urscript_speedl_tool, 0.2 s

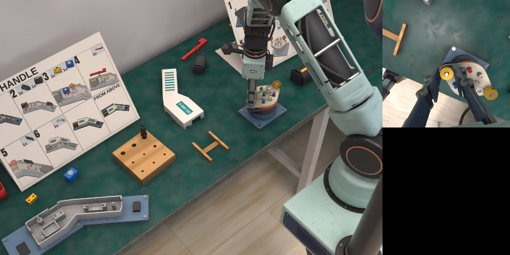R 136 1014 971, 0 100 0, 16 0 99, 28. Base. Camera 1116, -3 76 65, 100 4 0

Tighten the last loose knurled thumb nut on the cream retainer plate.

speedl(in_tool([0.000, 0.000, 0.000, 0.00, 0.00, -2.11]), a=5)
rq_move(180)
set_base([0.000, 0.000, 0.00])
